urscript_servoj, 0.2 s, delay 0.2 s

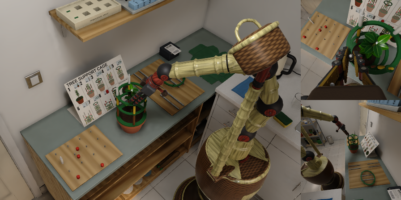R joints -46 -14 29 99 -3 35 4, 446 415 339, 38 35 -86, 68 -73 0, 12. Torso joints 175. Camera -411 935 1463, 54 -39 -75, -53 -85 6
servoj([-0.7961, -0.2358, 0.4984, 1.7291, -0.0442, 0.6046, 0.0743])
rq_move(232)
set_torso([0.175])

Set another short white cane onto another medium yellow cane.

servoj([-0.7982, -0.2362, 0.4993, 1.7306, -0.0468, 0.6035, 0.0779])
rq_move(206)
